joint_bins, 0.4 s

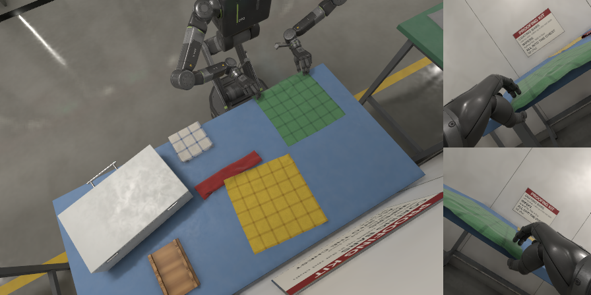R joints 58 47 -119 131 -48 -89 112, 381 -128 849, 70 13 -70, 70 7 71, 39, tips 15 20 125, 24 73 125, 6 74 125, -10 40 67, -22 39 59. L joints 60 58 -120 131 -53 -81 117, 383 180 849, 70 -13 -70, -70 7 -71, 40, tips 15 -19 124, 24 -74 125, 6 -74 125, -10 -40 66, -22 -39 60. Torso joints 289. Base. Camera 1008 -604 2019, -36 13 -92, 48 87 -6

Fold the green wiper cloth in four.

129 129 130 129 130 129 127 78 128 132 128 128 125 128 128 125 128 128 128 127 128 128 128 130 129 130 130 130 129 126 74 128 122 128 128 134 128 128 133 128 128 128 128 128 128 128 128 128 128 128
